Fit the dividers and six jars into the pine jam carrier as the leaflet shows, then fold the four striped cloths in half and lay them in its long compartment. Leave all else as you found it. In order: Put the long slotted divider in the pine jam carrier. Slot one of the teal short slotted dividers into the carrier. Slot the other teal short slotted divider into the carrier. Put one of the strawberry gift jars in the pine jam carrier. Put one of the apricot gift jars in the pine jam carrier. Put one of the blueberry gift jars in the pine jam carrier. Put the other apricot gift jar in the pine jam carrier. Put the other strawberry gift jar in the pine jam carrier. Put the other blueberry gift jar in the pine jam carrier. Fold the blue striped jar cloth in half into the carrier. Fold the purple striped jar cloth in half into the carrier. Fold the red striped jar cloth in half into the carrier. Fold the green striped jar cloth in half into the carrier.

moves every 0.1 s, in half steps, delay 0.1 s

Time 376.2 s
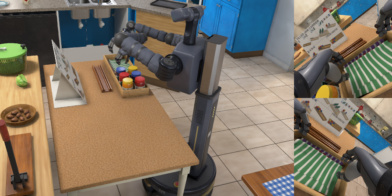C531 R454734793491599487409486462041t515518625i521574625m504575625r488574622l472574609e556706800 L469734750485599504595514527038t515480624i521427625m504426625r487427622l473426609e473668683

R495552494t500505500m500496500 L494552500t500499500i500501500m500501500e492558507
R499544498t500505499m500499500 L497544500500500503500t500494499i500503499m500502499e493558504
R500532500t500501500 L500534500t500499500i500501500m500501500e493546498
R502522499m500499500 L502522499t500495499i500503500m500502500e496532498
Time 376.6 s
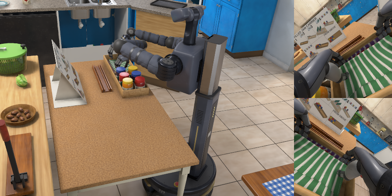C531 R453745792487598485409482463030t515524624i521570625m504570625r488570622l472572609e557712798 L467745750481598504595518527032t515477624i521430625m504429625r487430622l473428609e471679684

R502514499t500499500 L500512500t500501500i500498500m500499500r500501500l500501500e497514497
L500504500i500499500m500501500
R500502500 L500502500
Lm500501500
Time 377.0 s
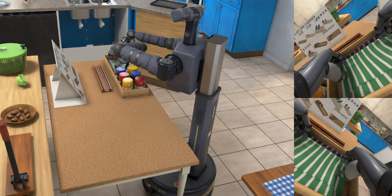C531 R453749792487598485409483463030t515524624i521569625m504569625r488570622l472572609e557714798 L467748750480598504595518527030t515475624i521430625m504430625r488430622l473428609e471684684

hold
R500500500 L502502499
R500504500 L502506499
R502510499 L502510499
R503510500 L501508502
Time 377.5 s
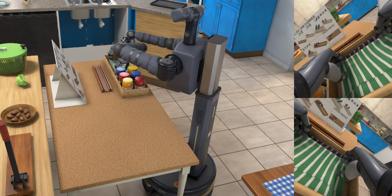C531 R453749792487598485409483463030t515524624i521569625m504569625r488570622l472572609e557714798 L468749750480598504595518527030t515476624i521430625m504431625r488431622l473429609e471684684

R504506502 L503506503e499514498
R504502502 L504502502r500502500l500502500e497524500
R507500502 L506500500t500496500i500502500m500501500r500505500l500505500e498518501
R507500502 L506500500t500494500i500503500e501518502
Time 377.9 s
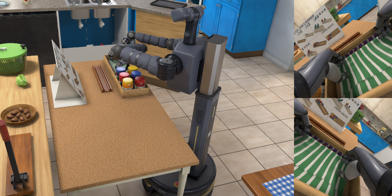C531 R453750792487598485409482463030t515524624i521569625m504569625r488570622l472572609e558715798 L468750750480598504595518527030t515476624i521430625m504431625r488431622l473429609e471687684

R507500502 L507500502m500502500e501518502
R507498502 L507500502i500502500m500502500r500503500l500503500e501516502
R507498502 L507500502m500502500r500503500l500503500e503516503
R506500500 L507500502t500501500i500501500m500502500r500503500l500503500e503516503
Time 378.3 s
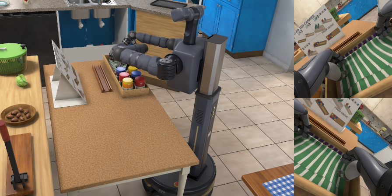C531 R455750793487598485409482463030t515524624i521569625m504569625r488570622l472572609e560715799 L469750751480598504595518527022t515470624i521433625m504433625r488436622l473434609e471690684

R505500503 L507500502r500502500l500502500e503514503
R507502502 L507500502e503516503
R507498502 L507500502r500501500l500501500e502520499
R507498502 L507500502t500501500e504512505
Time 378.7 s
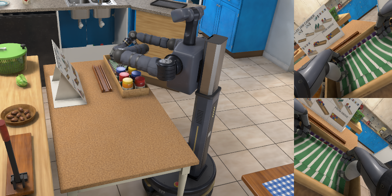C531 R456751793487598485409482463030t515524624i521569625m504569625r488570622l472572609e561716799 L471750751480598504595518527021t515471624i521434625m504435625r488439622l472437609e471694685

R507500502 L507500502
R507502502 L507500502
R505500503 L505498503
R507500502 L506500500
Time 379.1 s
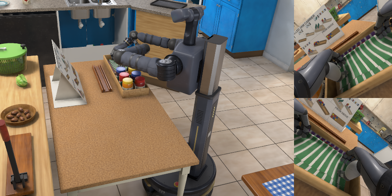C531 R458750794487598485409482463030t515524624i521569625m504569625r488570622l472572609e562716800 L472750752480598504595518527022t515471624i521434625m504435625r488440622l472438609e472695685

R507500502 L506500500
R506500500 L507500502
R504500502
hold
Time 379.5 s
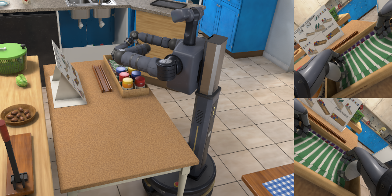C531 R459751794487598485409483463030t515524624i521569625m504569625r488570622l472572609e564716801 L474750752480598504595518527022t515471624i521434625m504435625r488440622l472438609e472696686

hold
hold
R500494497t500498500i500502500m500502500r500502500l500501500e501492502 L500494500t500501500i500499500r500499500l500499500
R500486497e500488503 L500488500t500503500i500497500m500497500r500495500l500495501
R500476500e498486504 L500476500t500505500i500495500m500495500r500491500l500490500
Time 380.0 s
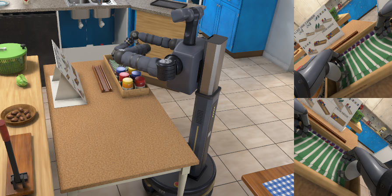C531 R459750794487598485409483463031t515524624i521570625m504570625r488570622l472573609e564716801 L474750752480598504595518527022t515472624i521434625m504435625r488439622l472438609e473695686

R500466500 L502466499t500505500m500494500r500491500l500491500
R500450500 L500450500r500494500l500494500
R500440500t500496500i500504500m500504500r500504500l501505500 L499442498t500504500i500496500m500496500r500494500l500495500e496456498
R500438503500500497500t500495500i500505500m500505500r500505500e496482501 L502436496500500497500t500506500i500494500m500495500r500494500l500494500e496444495
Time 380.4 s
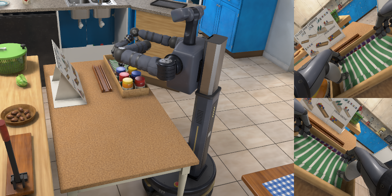C531 R459743794487598485409482463034t515522624i521571625m504571625r488572622l472573609e564712802 L474743752480598504595518527033t515477624i521429625m504429625r488430622l472427609e472692686

R500436506502498496500t500496500i500503500r500503500e484464503 L503436495500500494500t500504500i500496500l500496500e496442493
R499438508503498492500t500492500i500508500m500508500r500508500l500506500 L505438493502500490500t500509500i500492500m500491500r500491500l501493500e497436487
R499436511503500492500t500496500i500503500m500503500r500503500l500504500 L506438492502500490500t500504500i500496500m500496500r500496500l500496500e500426484
R501440510504500489500t500490500i500510500m500510500r500510500l500510500 L509438489502500490500t500511500i500490500m500490500r500490500l500489499e504424483
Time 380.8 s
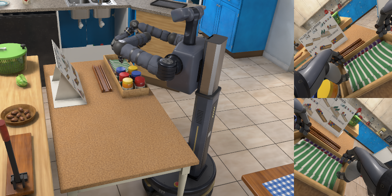C531 R459729796490599487409486462046t515516624i521577626m504578625r487578622l473579609e561704803 L475729751484599505595514527046t515483624i521423625m504422625r487422622l472421610e471679684

R502436511505498490500t500497500i500503500m500503500r500503500l500504500 L508436491502502490500t500503500i500497500m500497500r500497500l500496500e507422481
R501436510505498490500t500490500i500510500m500510500r500510500l500506500 L508438491504502489500t500510500i500490500m500491500r500491500l500492499e510422478
R501440510505500490500t500497500i500503500m500503500r500503500l500502500 L508440491504500489500t500503500i500497500m500498500r500498500l500498500e514426477
R499448508503500492500t500490500i500510500m500510500r500510500l500506498 L506448492502500490500t500510500i500491500m500490500r500490500l500492497e517436480
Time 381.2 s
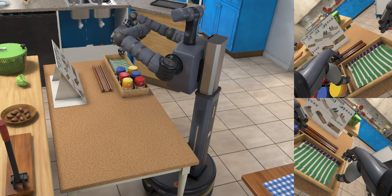C531 R460716798497599489408494461062t515508624i521586626m504586625r487586622l473588609e555695801 L477716749492599507596506526063t515492624i521414625m504414625r487414622l472411609e473662680

R501460507502500493500t500496500i500503500m500504500r500504500 L505460493t500503500i500498500m500497500r500497499l500498499e515450484
R500474506502500496500t500490500i500509500m500509500r500509499l500509496 L503472497502500496500t500510500i500491500m500490500r500490499l500493497e512464489
R500484503 L502484499i500493500l500494497e509476492
L500492500l500493497
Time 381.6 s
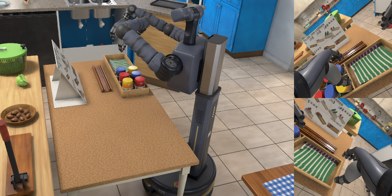C531 R460707800502600491408499461080t515499625i521595626m504594626r487595622l473595607e551688799 L478707748497600508596501527079t515500624i521406626m504406625r487406622l473408608e476651676

hold
hold
hold
Rl500499501
hold
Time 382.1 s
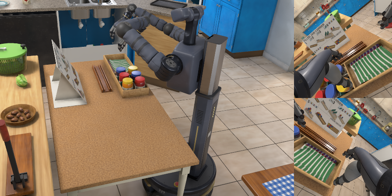C531 R460706800503600491408499461090t515494624i521599626m504599626r487599621l472599605e551687799 L478706748497600508596501527090t514506624i521401625m504401625r487400621l473401605e476649676

Rl499500500
Rl500501500
hold
hold
hold
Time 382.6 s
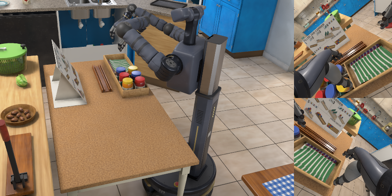C531 R460706800502600491408499461090t515494624i521599626m504599626r487599621l472599605e551687799 L478706748497600508596501527090t514506624i521401625m504401625r487400621l473401605e476649676

hold
hold
hold
hold
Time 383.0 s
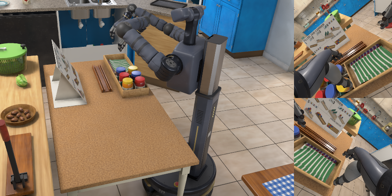C531 R460706800502600491408499461090t515494624i521599626m504599626r487599621l473598606e551687799 L478706748497600508596501527090t514506624i521401625m504401625r487400621l473401605e476649676

hold
hold
hold
hold
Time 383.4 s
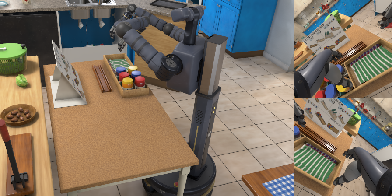C531 R460706800502600491408499461090t515494624i521599626m504599626r487599621l473598606e551687799 L478706748497600508596501527090t514506624i521401625m504401625r487400621l473401605e476649676

done
